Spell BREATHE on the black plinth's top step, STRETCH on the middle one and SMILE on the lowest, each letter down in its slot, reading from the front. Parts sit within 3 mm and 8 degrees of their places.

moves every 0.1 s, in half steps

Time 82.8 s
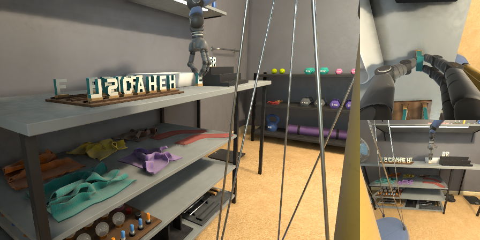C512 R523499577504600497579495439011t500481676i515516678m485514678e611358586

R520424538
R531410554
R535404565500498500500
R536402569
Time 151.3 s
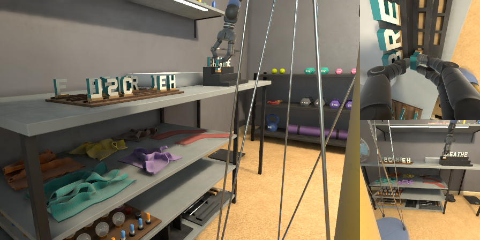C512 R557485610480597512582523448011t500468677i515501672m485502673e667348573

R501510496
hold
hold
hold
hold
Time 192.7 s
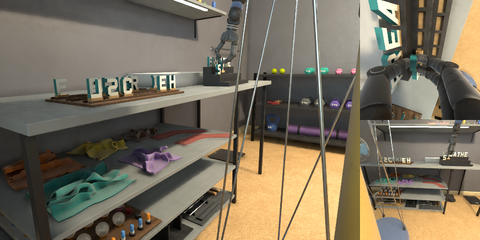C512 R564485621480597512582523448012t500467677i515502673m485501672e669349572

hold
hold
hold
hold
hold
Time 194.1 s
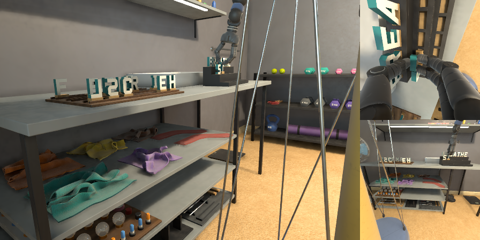C512 R564486621479597514583525450012t500467677i515502673m485501672e670350572

R501504496
R500508498
R498510498
R498510498
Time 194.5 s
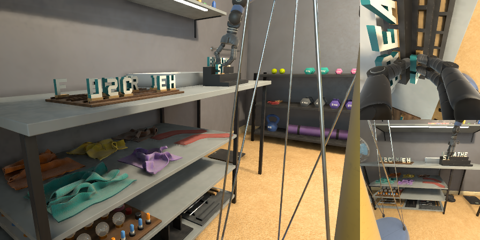C512 R564489621479597514583525450012t500467677i515501673m485501672e669350572

hold
R501500496
hold
hold
hold
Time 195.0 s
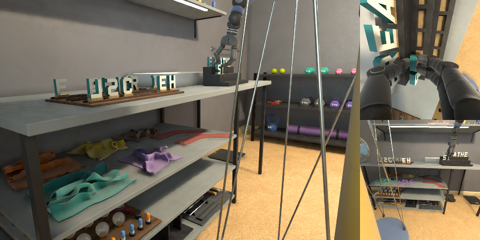C512 R564490621479597514583525450012t500467677i515501673m485501672e668351572

hold
R501496496
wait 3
Rt500494500i500506503m500506503
hold
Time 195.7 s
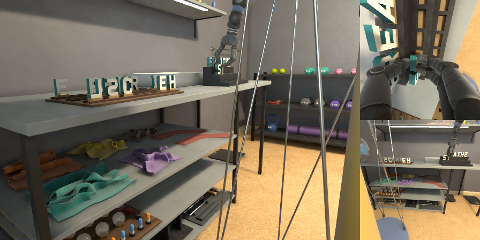C512 R564490621479597514583525450014t500466677i515502673m485502673e668351572

Ri500506503m500506503
Ri500504502m500504502
R500496498t500499500
Rt500501500i500501501m500501501
Rt500502500i500501501m500501501
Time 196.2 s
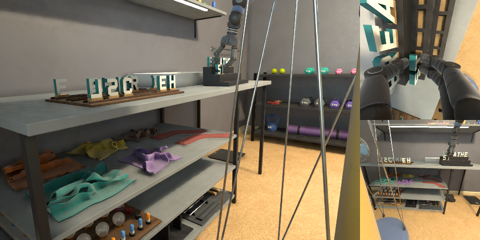C512 R564490621479597514583525450024t500462677i515509677m485509676e668351572

Ri500501501m500501501
Ri500501501m500501501
Rt500501500i500501501m500501501
Rm500501501
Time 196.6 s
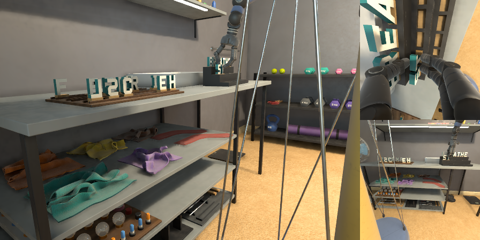C512 R564490621479597514583525450024t500464677i515510678m485510678e668351572

hold
R501494496
R499478496
R497458493
R489440482
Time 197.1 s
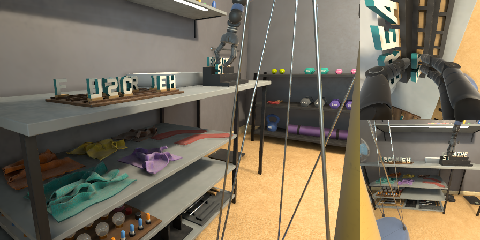C512 R564486621479597514583525450024t500464677i515510678m485511678e670350572

R478432466
R457444444500500498500
R438460424498502498500e464492518
R421478411e442496526
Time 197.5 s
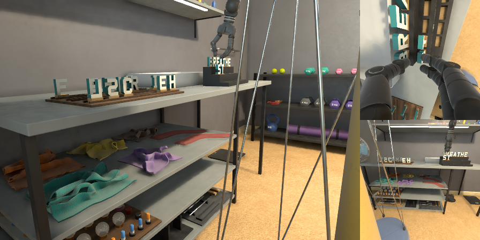C512 R556474610480597514583524449024t500464677i515510678m485511678e669348572

R411492405498502498500e429500532
R410502403
R410504403496500497500
R410506401496502497500
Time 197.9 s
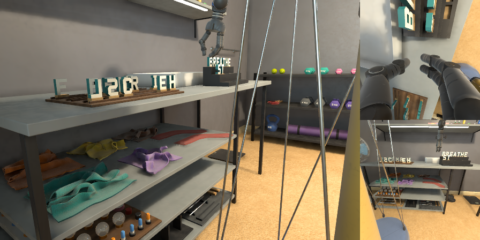C512 R537475589482597513583522448024t500464677i515510678m485511678e652349579

R408506402496502497500e391512531
R409508405498502498500e385508528
R407506404498502498500e380512523
R408506402496502497500e379512519
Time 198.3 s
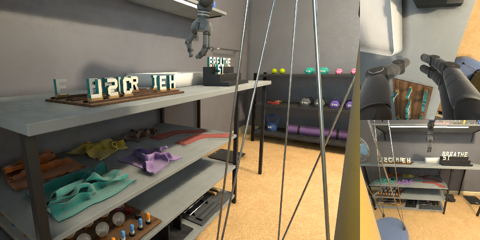C512 R517477568484598512582520446024t500464677i515510678m485511678e627351585

R410504403496502497500
R409504405498502498500
R410502403498502498500e370516499
R408500402498502498500e365512492
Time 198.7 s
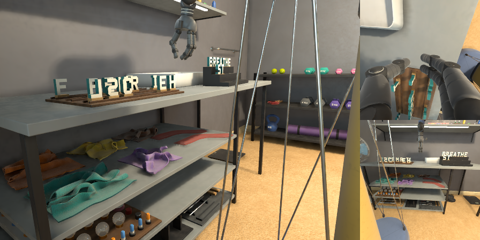C512 R498478547486598510581517444024t500464677i515510678m485511678e598354586

R410500403498502498500e369516485
R410502403498502498500e368518476
R412504403498502498500e373518471
R412510401498500498500e374522463
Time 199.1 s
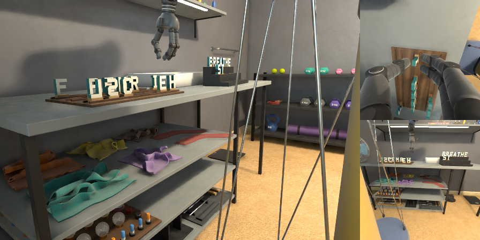C512 R478479526488599509581515443024t500464677i515510678m485511678e568357580

R414516403498502498500e378526456
R414526403e383530451
R417534410498500500500
R429540420498500500500
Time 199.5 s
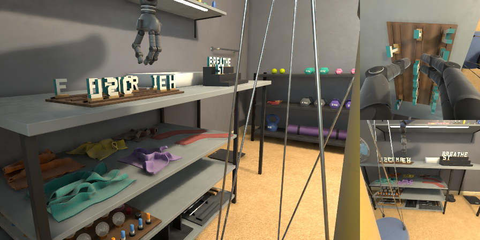C512 R460485506490599508581513442024t500464677i515510678m485511678e542363569

R446542438
R467536459
R483528479
R494514491
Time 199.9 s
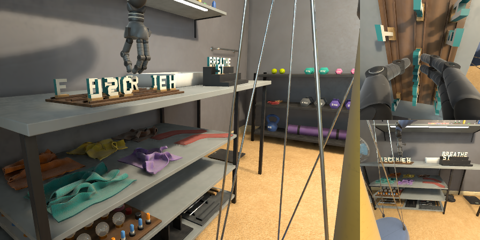C512 R452494497491599507580512442024t500464677i515510678m485511678e531370561

hold
hold
hold
R500502498
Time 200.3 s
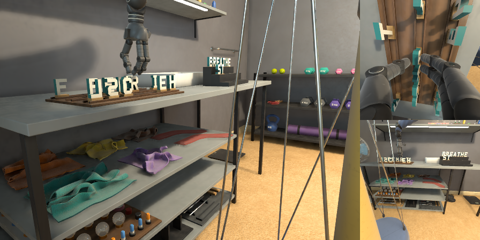C512 R452495496490599507580512442024t500464677i515510678m485511678e531371561

R500508500
R502518500
R502524500
R500524498
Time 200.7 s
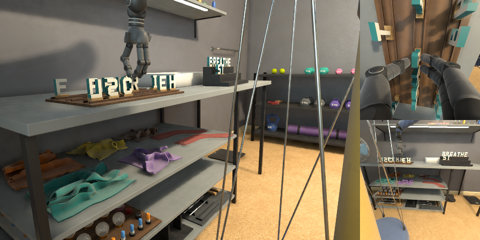C512 R452498497490599507580512442024t500464677i515510678m485511678e532373561

R500518498
R501508496
hold
hold
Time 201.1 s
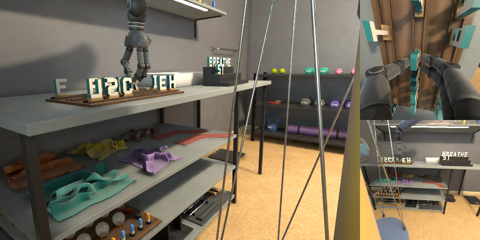C512 R452501497490599507580512442024t500464677i515510678m485511678e532375560

R500498498
Rt500504500i500494498m500495498
Ri500494497m500494497
hold
Ri500497498m500496498
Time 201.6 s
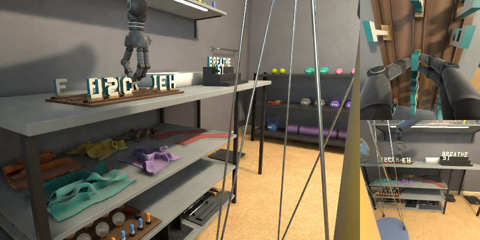C512 R452501497490599507580512442015t500468677i515505676m485506676e532375560

Ri500497498m500497498
Rm500497498
Rt500502500i500497498m500497498
Rt500503499i500496497m500496497
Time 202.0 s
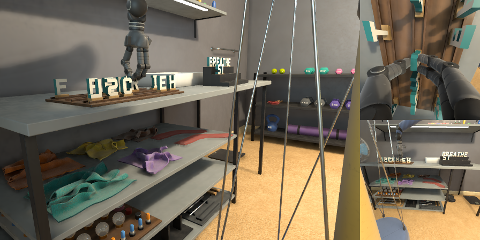C512 R452501497490599507580512442014t500467677i515504674m485503674e532375560

Ri500495497m500495497
Rt500504498i500494497m500495497
Rt500505498i500494497m500494497
Rt500506498
